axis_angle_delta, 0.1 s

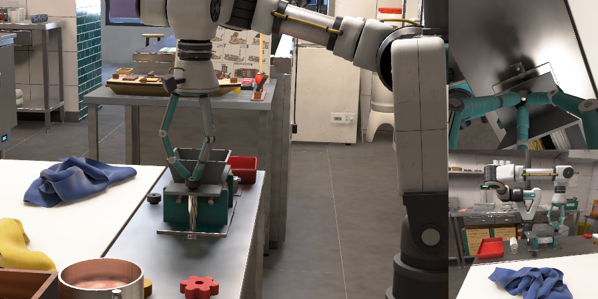R 423 144 964, 0 0 -100, 69 -72 0, 9, tips 0 -11 199, 9 7 199, -10 5 199. Base. Camera 83 1391 1309, 22 -95 -23, -97 -23 2

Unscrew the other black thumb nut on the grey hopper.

position: 0.0 0.0 -1.0; rotation: 0.00 0.01 1.00 39.5; gripper: 1.2; thumb: 0.0 -0.1 0.1; index: 0.2 -0.2 0.2; middle: 0.0 0.2 0.1
base: 0.0 0.0 0.0
